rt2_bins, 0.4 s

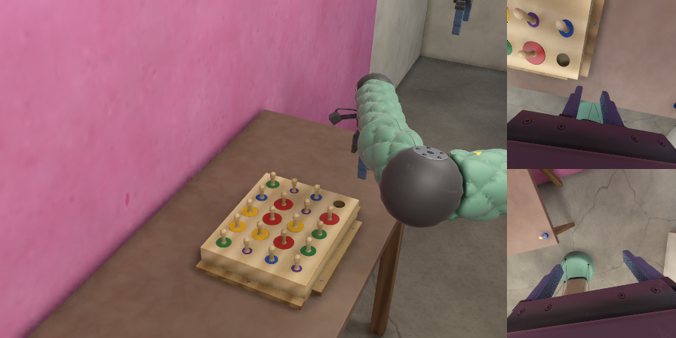R 635 -276 317, 0 0 -100, 14 -99 0, 110. L 636 274 121, 0 1 -100, 14 -99 -1, 34. Camera 158 1380 942, 49 -66 -57, -81 -59 -1

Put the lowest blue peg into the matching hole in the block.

0 128 127 128 128 128 128 0 130 50 121 128 128 128 177
